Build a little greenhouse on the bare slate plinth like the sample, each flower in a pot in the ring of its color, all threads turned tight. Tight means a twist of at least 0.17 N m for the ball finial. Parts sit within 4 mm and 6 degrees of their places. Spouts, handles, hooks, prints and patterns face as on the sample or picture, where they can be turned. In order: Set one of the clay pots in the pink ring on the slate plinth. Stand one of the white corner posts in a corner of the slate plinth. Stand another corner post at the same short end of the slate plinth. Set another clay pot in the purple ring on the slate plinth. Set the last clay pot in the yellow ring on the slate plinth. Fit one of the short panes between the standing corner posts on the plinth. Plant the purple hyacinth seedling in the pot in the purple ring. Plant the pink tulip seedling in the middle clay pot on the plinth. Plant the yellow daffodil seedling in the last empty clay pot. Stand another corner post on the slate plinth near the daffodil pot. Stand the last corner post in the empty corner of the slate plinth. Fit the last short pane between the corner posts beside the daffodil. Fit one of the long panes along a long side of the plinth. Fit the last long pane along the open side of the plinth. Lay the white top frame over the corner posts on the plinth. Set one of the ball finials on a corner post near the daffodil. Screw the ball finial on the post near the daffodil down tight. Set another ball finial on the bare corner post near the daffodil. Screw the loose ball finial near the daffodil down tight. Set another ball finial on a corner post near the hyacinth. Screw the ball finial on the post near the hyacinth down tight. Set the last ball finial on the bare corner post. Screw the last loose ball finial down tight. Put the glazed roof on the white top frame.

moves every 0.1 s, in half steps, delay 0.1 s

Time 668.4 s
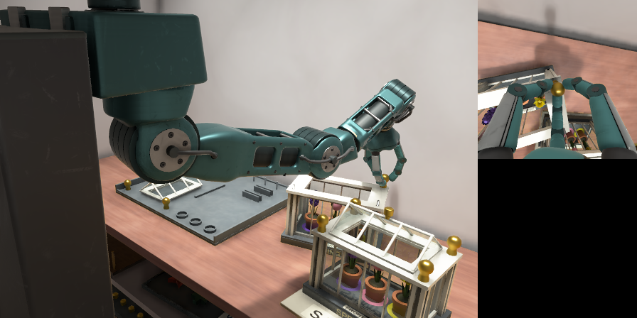C520 R597599489528596504538493408019t500483652i516509653m485509652e537565434

R500500504499608498500t500507497
R500500504499610498500i490494496m509495496
R502500503500598500500i491494496
R502500503500578500500t500508496i489494494m510495495
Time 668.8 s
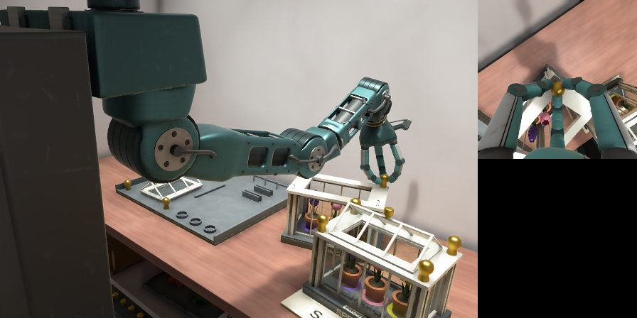C520 R597599489524596483465492407019t500483653i516509653m485509652e532566441

R501500502499546498500t500509496i488493494m511494495
Rt500507497i490494495m509495496
Rt500508497m510495495
R498500501500500500500
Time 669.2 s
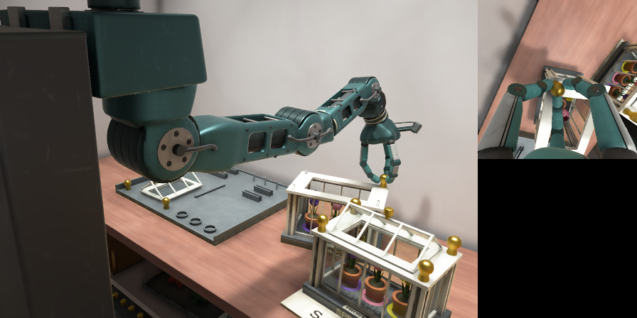C520 R598599489516596476434492426019t500483652i516509653m485509652e530557445

hold
Rt500507497i491495495m508495496
R499500498500496500500t500503499i496498499m503498499
R499500498500488500500t500499500i501500500m499500500
